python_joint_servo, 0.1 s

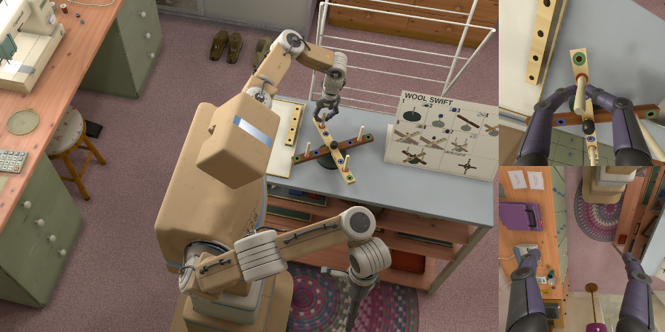R joints 155 5 -143 72 -85 70 37, 390 -242 555, 3 0 -100, 0 100 0, 126, tips 0 -74 146, 0 74 147. L joints 68 85 -95 80 -64 3 -68, 237 614 113, -3 -1 -100, 90 44 -3, 6, tips 0 11 145, 0 -12 146. Torso joints 615. Base. Camera 246 -703 1793, -12 52 -84, 97 23 0
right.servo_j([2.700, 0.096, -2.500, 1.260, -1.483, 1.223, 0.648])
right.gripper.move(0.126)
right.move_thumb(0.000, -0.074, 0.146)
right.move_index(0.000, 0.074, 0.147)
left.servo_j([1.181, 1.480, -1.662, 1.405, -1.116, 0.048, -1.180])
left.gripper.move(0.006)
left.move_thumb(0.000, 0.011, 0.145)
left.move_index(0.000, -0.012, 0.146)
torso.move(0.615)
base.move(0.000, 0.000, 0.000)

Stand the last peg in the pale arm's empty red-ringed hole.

left.servo_j([1.353, 1.480, -1.868, 1.429, -1.074, 0.043, -1.693])
left.gripper.move(0.000)
left.move_thumb(0.000, -0.017, 0.128)
left.move_index(0.000, 0.029, 0.117)
